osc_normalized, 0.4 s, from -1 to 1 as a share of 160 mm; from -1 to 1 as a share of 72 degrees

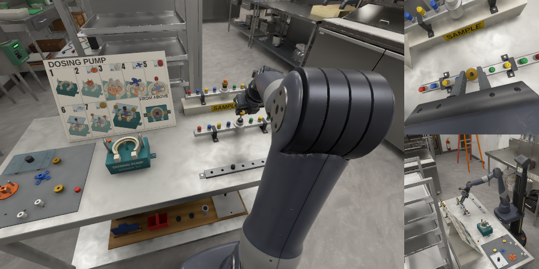R 561 -161 112, 52 0 -85, -1 -100 -1, 27. Base. Camera 21 134 543, 71 -17 -69, -23 -97 0

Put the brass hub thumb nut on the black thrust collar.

[0.001, -0.001, -0.110, 0.000, 0.000, 0.000, 0.98, 0.000, 0.000, 0.000]
